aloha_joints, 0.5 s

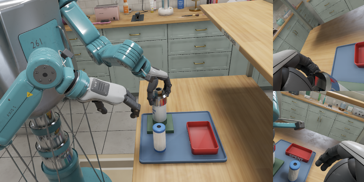R joints 16 28 -9 130 41 -88 36, 421 -167 1035, -3 41 -91, 99 10 1, 64, tips 15 7 125, 21 86 126, 4 87 125. L joints 39 -9 -45 79 -20 -115 90, 488 56 939, 0 0 -100, -55 -84 0, 60, tips 15 -9 125, 21 -83 125, 4 -84 125. Torso joints 395. Base. Camera 621 -611 1378, -26 82 -51, 96 26 -9
[0.689, -0.149, -0.781, 1.374, -0.340, -2.005, 1.577, 0.62, 0.015, -0.009, 0.125, 0.021, -0.083, 0.125, 0.004, -0.084, 0.125, 0.280, 0.481, -0.163, 2.274, 0.707, -1.537, 0.621, 0.67, 0.015, 0.007, 0.125, 0.021, 0.086, 0.126, 0.004, 0.087, 0.125, 0.395, 0.000, 0.000, 0.000]

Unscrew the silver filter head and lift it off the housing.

[0.687, 0.249, -0.934, 1.767, 0.125, -1.559, 0.954, 0.71, 0.015, -0.006, 0.125, 0.021, -0.088, 0.125, 0.004, -0.088, 0.125, 0.282, 0.480, -0.164, 2.274, 0.707, -1.539, 0.622, 0.68, 0.015, 0.007, 0.125, 0.021, 0.086, 0.125, 0.004, 0.086, 0.125, 0.395, 0.000, 0.000, 0.000]
